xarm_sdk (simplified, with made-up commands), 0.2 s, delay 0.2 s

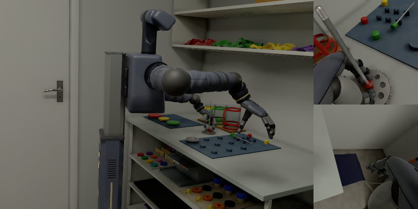R 400 -440 240, -1 0 -100, 87 -50 0, 96, tips 15 -12 123, 21 106 124, 4 106 125, -13 107 122, -28 104 102. L 557 394 26, -10 -33 -94, -97 25 1, 15, tips 16 -32 123, 24 -62 125, 6 -64 125, -10 -42 56, -22 -41 51. Base. Camera -263 -1557 565, 23 96 -19, 97 -22 5
right.set_servo_cartesian([399.9, -440.0, 240.2, -179.7, 0.2, 60.2])
right.set_gripper_position(850)
right.move_thumb(15.0, -12.0, 123.1)
right.move_index(21.1, 105.6, 124.2)
right.move_middle(4.0, 106.3, 125.3)
right.move_ring(-12.5, 106.7, 121.6)
right.move_little(-28.1, 104.4, 102.2)
left.set_servo_cartesian([557.3, 393.7, 26.5, 179.4, -19.9, -104.6])
left.set_gripper_position(136)
left.move_thumb(16.2, -32.4, 123.2)
left.move_index(23.8, -62.0, 124.8)
left.move_middle(6.3, -63.5, 124.6)
left.move_ring(-10.2, -42.2, 56.1)
left.move_little(-21.7, -41.3, 51.0)
base.move(0.0, 0.0, 0.0)

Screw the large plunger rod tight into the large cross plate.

right.set_servo_cartesian([399.3, -440.1, 240.4, -179.8, 0.2, 60.2])
left.set_servo_cartesian([558.3, 390.6, 27.5, 179.6, -20.2, -69.3])
left.set_gripper_position(267)
left.move_thumb(15.0, -24.3, 124.3)
left.move_index(23.8, -69.4, 125.8)
left.move_middle(6.3, -69.5, 125.6)
left.move_ring(-10.2, -40.2, 62.1)
left.move_little(-21.7, -39.3, 56.0)
